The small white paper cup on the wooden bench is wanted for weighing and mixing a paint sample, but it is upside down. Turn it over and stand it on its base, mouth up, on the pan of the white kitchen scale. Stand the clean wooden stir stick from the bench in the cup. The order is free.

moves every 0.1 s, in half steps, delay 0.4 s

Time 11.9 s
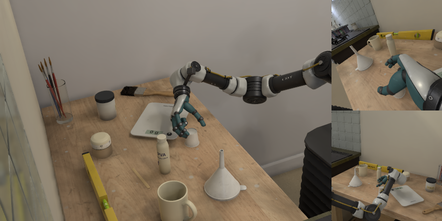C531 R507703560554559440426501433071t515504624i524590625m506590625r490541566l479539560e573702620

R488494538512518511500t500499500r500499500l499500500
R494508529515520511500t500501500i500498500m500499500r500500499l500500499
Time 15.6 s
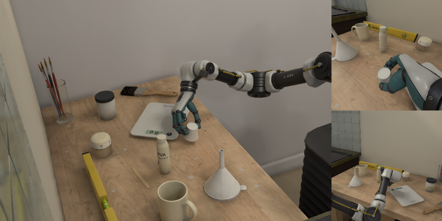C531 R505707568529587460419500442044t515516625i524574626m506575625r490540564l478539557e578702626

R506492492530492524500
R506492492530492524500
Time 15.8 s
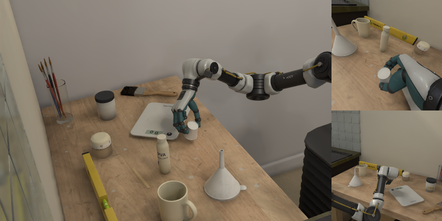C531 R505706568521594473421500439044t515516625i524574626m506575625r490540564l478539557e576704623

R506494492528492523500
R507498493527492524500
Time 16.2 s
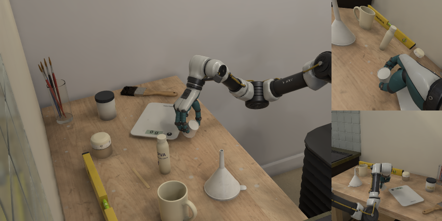C531 R505705567504600495424500435044t515516625i524574626m506575625r490540564l478539557e574709613

R507502493528492526500
R507504493528494526500
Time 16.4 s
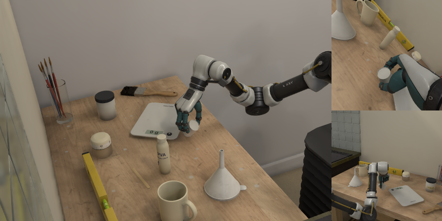C531 R505705567496600504426500433044t515516625i524574626m506575625r490540564l478539557e574713608

R507506493527494527500
R509508495525492526500
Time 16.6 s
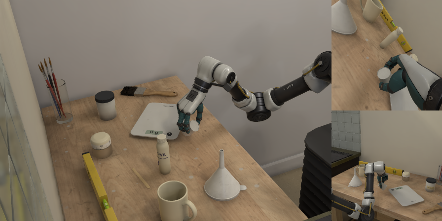C531 R505705567488599512428500431044t515516625i524574626m506575625r490540564l478539557e574717601

R507510496527492527500
R507512496525492528500
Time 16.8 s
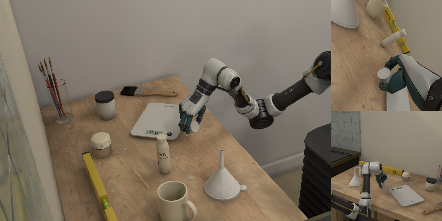C531 R506706567479595521430500429044t515516625i524574626m506575625r490540564l478539557e576722593

R507516496525492528500
R507518496524494527500
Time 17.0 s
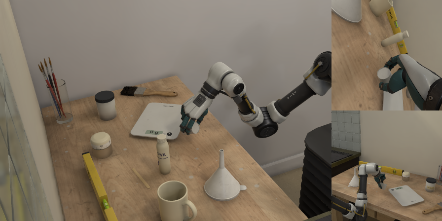C531 R506706566469591529431500427044t515516625i524574626m506575625r490540564l478539557e579726587

R506520497523494525500
R506522497520494522500
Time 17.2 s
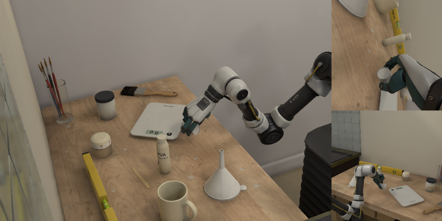C531 R506708566457582537434500425044t515516625i524574626m506575625r490540564l478539557e584730581

R506522497516496518500
R504524499508498512500
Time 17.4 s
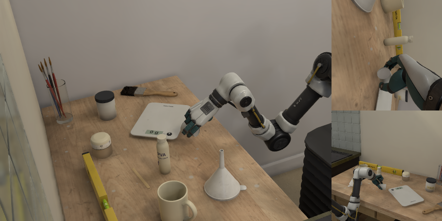C531 R506709566450576541436500423044t515516625i524574626m506575625r490540564l478539557e590734576

R501524499
R501516499
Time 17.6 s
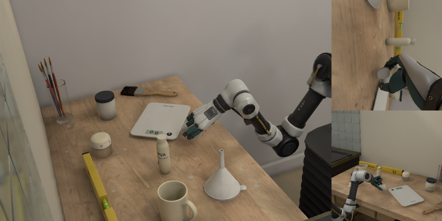C531 R506712566443568546437500422044t515516625i524574626m506575625r490540564l478539557e597737574

hold
hold
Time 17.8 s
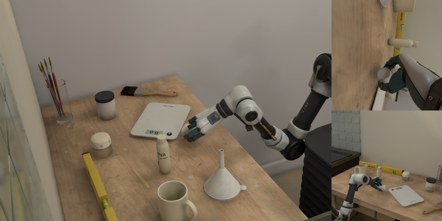C531 R506715566438562549438500421044t515516625i524574626m506575625r490540564l478539557e602739573

hold
Rt499501500m500499500
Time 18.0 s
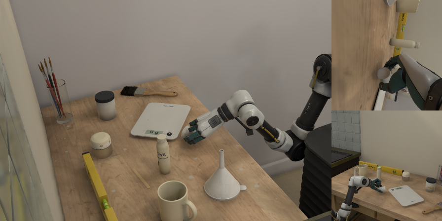C531 R506717567438561549438500421044t515516625i524574626m506575625r490540564l478539557e604740574

Rt501500500m500499500
Rt500498500i500502500m500502500
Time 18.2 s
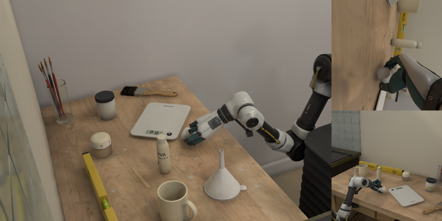C531 R506717566438562548438500421044t515516625i524574626m506575625r490540564l478539557e604740574

Rt500496500i500504500m500504500
hold
Rt500499500i500504500m500503500r500500501l500500501
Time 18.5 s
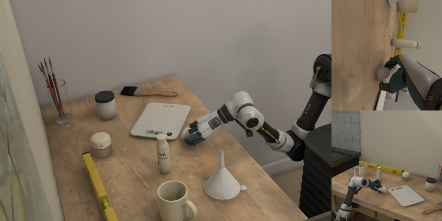C531 R506717566438562548438500421044t515516625i524574626m506575625r490540564l478539557e604740574

hold
Rr500500502l501500502
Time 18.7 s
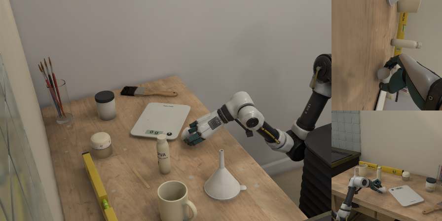C531 R506717566438562548438500421047t515514625i524576626m506577626r490540564l478539557e604740574

R501494499497500497500t500497500i500505500m500504500
R500492500495500491500m500504500
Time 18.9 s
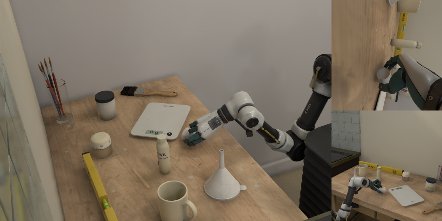C531 R506717566438562548438500421051t515512625i524578626m506579626r490540564l478539557e604740574

R499490501491500487500
R499490501487500482500
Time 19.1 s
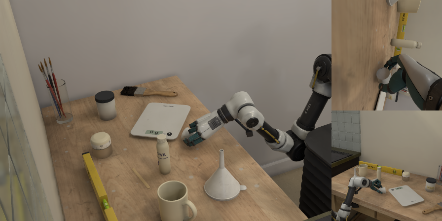C531 R506717566438562548438500421052t515513625i524579626m506580626r490540565l478539558e604740574

R497488503481500479500
R498488504480500475500
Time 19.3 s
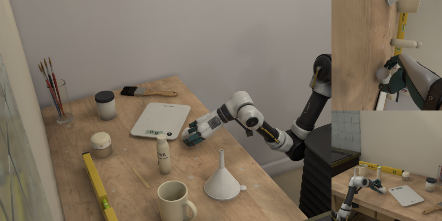C531 R506717566440564547438500421057t515511625i524583626m506583626r490540566l479539559e602739575

R498488504478500472500
R497488503476500470500
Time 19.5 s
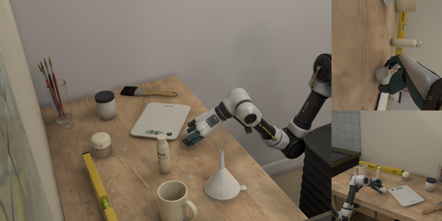C531 R506716567445572543438500421059t515510625i524584626m506584626r490540566l479539559e598737578

R496490504478500472500
R496490504476500470500
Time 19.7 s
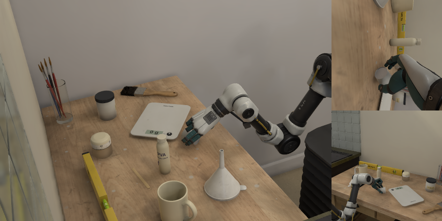C531 R506716567450578539438500421059t515510625i524584626m506584626r490540566l479539559e592735584

R496492504476500470500
R496492504476500470500
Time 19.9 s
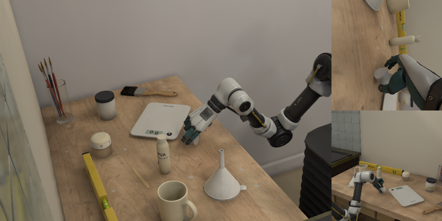C531 R505715567459585532438500421059t515510625i524584626m506584626r490540566l479539559e587730591

R494492503476498473500
R496494501476498473500
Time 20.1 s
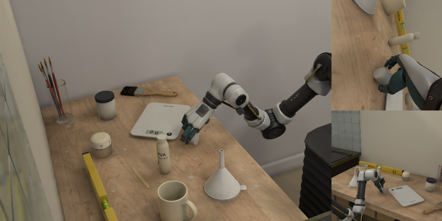C531 R505715568469592525438500421059t515510625i524584626m506584626r490540566l479539559e583726599

R497496503476500470500
R496496504476500470500
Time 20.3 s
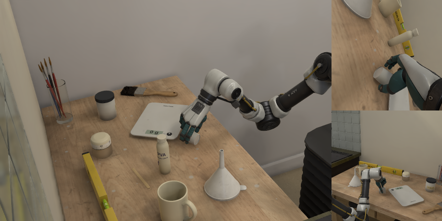C531 R505715568479596517438501421059t515510625i524584626m506584626r490540566l479539559e580720606

R496496504478500472500
R496498504478500472500
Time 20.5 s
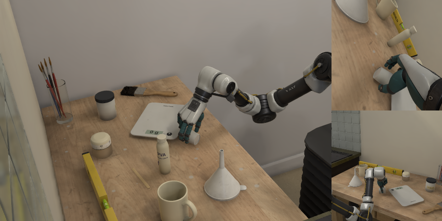C531 R504715568489599509439500421059t515510625i524584626m506584626r490540566l479539559e578716611

R496498504476500473500
R496500504476500473500
